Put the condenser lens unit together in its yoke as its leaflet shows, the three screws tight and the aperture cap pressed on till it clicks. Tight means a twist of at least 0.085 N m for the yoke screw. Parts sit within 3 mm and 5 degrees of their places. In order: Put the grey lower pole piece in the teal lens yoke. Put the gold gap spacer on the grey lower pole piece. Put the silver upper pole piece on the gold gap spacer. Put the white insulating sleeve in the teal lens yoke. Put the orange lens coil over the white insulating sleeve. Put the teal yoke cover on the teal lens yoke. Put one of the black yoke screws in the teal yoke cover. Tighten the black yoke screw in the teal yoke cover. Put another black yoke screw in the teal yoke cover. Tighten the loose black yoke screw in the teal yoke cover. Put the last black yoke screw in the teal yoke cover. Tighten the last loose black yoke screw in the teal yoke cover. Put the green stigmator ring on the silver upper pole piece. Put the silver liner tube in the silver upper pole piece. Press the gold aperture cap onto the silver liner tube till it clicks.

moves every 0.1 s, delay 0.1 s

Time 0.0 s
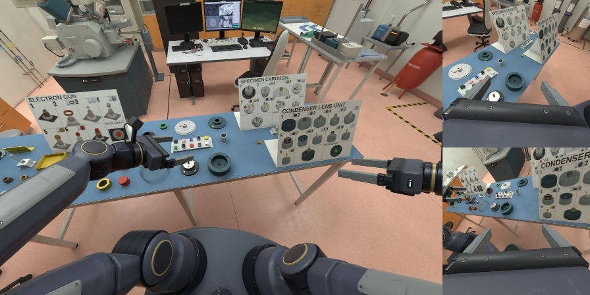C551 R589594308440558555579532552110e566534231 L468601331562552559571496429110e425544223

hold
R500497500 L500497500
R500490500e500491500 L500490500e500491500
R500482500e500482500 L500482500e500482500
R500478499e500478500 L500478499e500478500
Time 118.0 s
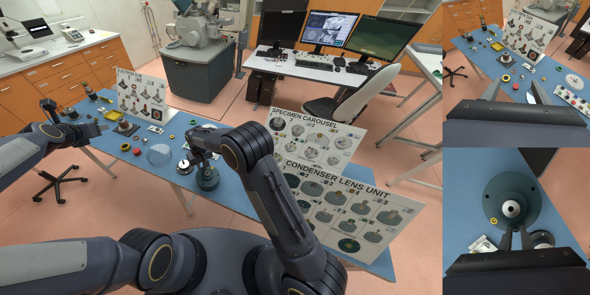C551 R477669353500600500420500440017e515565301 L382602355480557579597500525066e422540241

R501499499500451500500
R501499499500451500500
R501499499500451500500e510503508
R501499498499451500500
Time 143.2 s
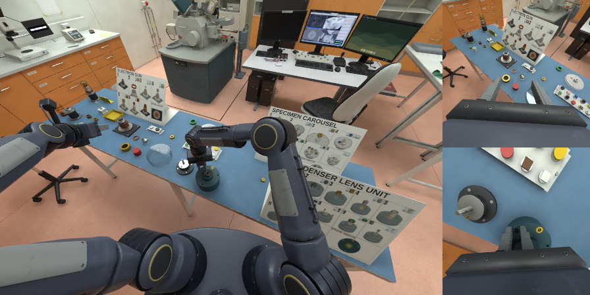C551 R477670353500600500598500518017e535573316 L382602355480557579597500525066e421540241

hold
hold
hold
R500499499500503500500
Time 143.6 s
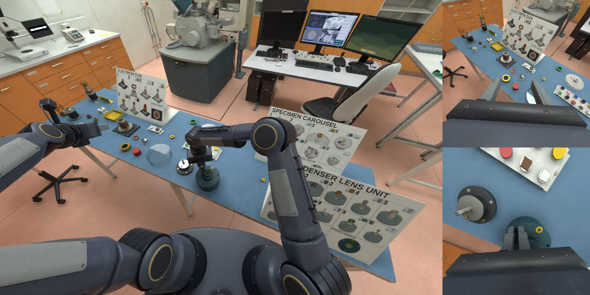C551 R477670353501600500599499517009e534572316 L382602355480557579597500525066e421540241

R500499499500521500500
R500499499500541500500
R500499499500549500500
R500499499501551500500
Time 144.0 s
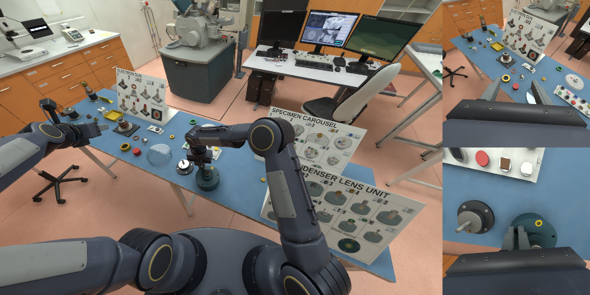C551 R477670353501600499597499476009e532571315 L382602355480557579597500525066e421540241

R500499499501551500500
R500499499501551500500
R499499499501552500500
R499499499501552500500
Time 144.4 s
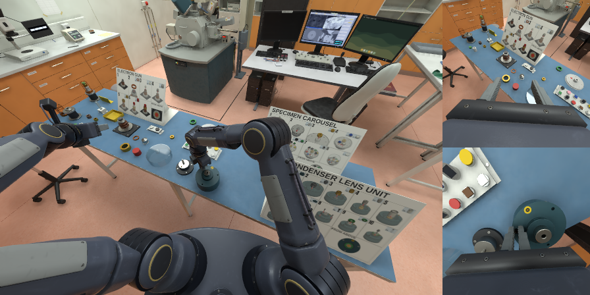C551 R477670352501600500553499415009e527568311 L382602355480557579597500525066e421540241

R499499500501552501500
R499499500501552501500e484496489
R499499500501552501500
R499499500501551500500
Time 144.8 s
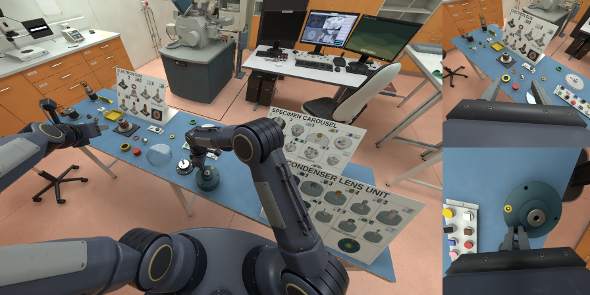C551 R477670352501600499478500402009e521566306 L382602356480557579597500525066e421540241

R499499500501552500500
R499499501501551501500
R499499501501552501500
R499499501501552500500
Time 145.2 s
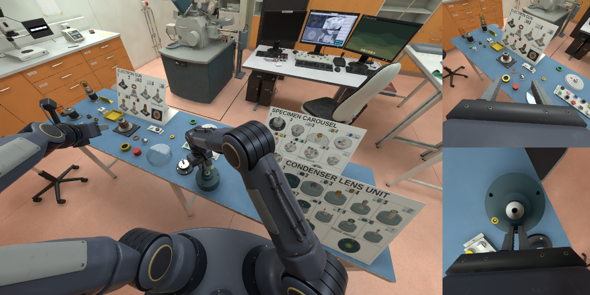C551 R477670352501600499415500447009e515566302 L382602356480557579597500525066e421540241

R500499501502552500500
R500499501502552500500
R500499501501552500500e482503487
R500499501501551500500
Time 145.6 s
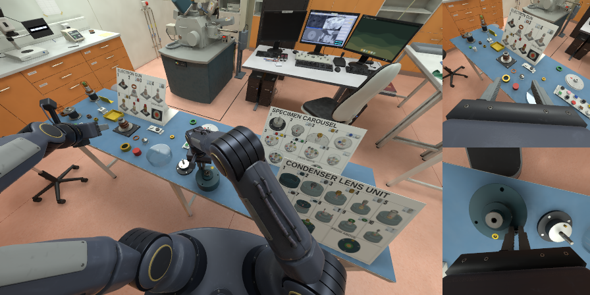C551 R477670352500600499402501522008e509566298 L382602356480557579597500525066e421540241

R500499501501552500500
R501499501501551500500
R501499501501552500500
R501499501501551499500
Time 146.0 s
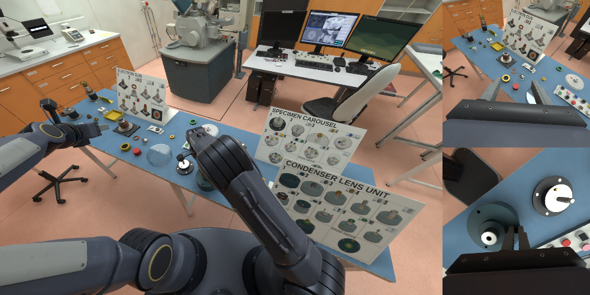C551 R477670352500600499446501584008e503568293 L382602356480557579597500525066e422540241

R501499501501551499500
R501499500501552499500
R501499500501552500500
R501499500501547500500
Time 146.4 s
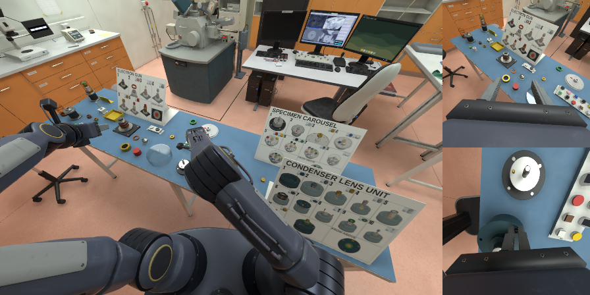C551 R477670352500600499521501598008e497571289 L382602356480557579597500525066e422540241

R501499500501530499500e489508492
hold
hold
hold
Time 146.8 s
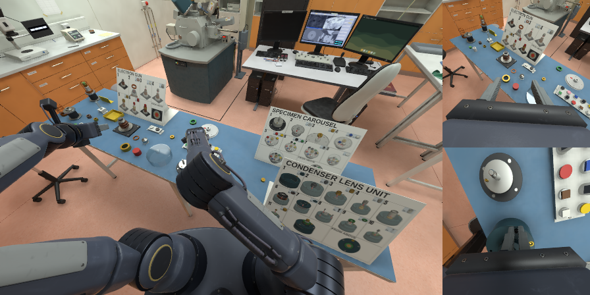C551 R477670353501600499554500584008e493573286 L382602356480557579597500525066e422540241

R501499499501500500514
R501499499501500500509
hold
hold
hold
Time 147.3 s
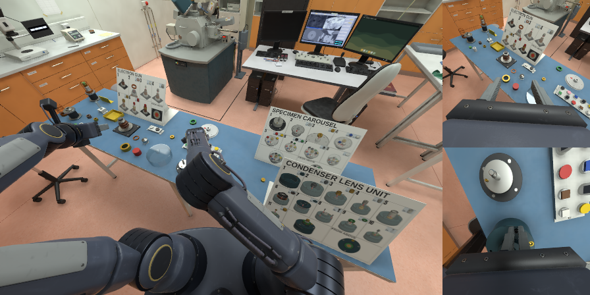C551 R477670353501600500554500584012e493573286 L382602356480557579597500525066e422540241

hold
R501499499500488500500
R501499499499467501500
R501499499499452501500
